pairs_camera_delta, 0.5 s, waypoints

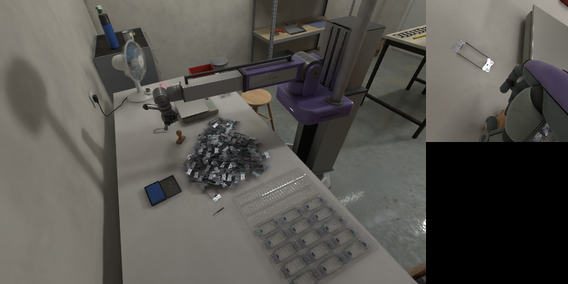R -245 -75 1190, 5 91 41, 4 -41 91, 22, tips 17 19 106, 16 77 105, 7 36 86, -8 31 78, -18 32 70. Base. Camera 819, -9 -73 -68

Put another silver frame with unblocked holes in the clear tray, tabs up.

position x=-13 y=-32 z=+49 rotation rx=+5.1 ry=+9.9 rz=+10.4 grip=-1 thumb thumb_x=+0 thumb_y=+0 thumb_z=+0 index index_x=+0 index_y=+0 index_z=+0 middle middle_x=+0 middle_y=+0 middle_z=+0 ring ring_x=+0 ring_y=+0 ring_z=+0 little little_x=+0 little_y=+0 little_z=+1 | base forward=+0 left=+0 turn_left=+0.0
